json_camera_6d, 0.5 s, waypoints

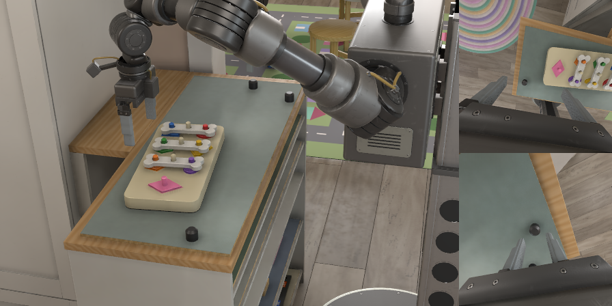R 72 -265 2300, 4 86 51, 44 -47 76, 42. L -188 -56 1618, 4 86 51, 29 -50 82, 110. Base. Camera 1024, -4 -86 -51
{"right": {"position": [0.072, -0.265, 2.300], "rotation": [-0.897, -0.196, 0.396, 0.441, -0.471, 0.764], "gripper": 0.042}, "left": {"position": [-0.188, -0.056, 1.618], "rotation": [-0.958, -0.115, 0.264, 0.285, -0.496, 0.820], "gripper": 0.110}, "base": [0.000, 0.000, 0.000]}

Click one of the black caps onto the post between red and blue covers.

{"right": {"position": [0.073, -0.218, 2.326], "rotation": [-0.897, -0.197, 0.397, 0.441, -0.471, 0.764], "gripper": 0.042}, "left": {"position": [-0.189, -0.056, 1.619], "rotation": [-0.958, -0.114, 0.264, 0.285, -0.495, 0.821], "gripper": 0.110}, "base": [0.000, 0.000, 0.000]}
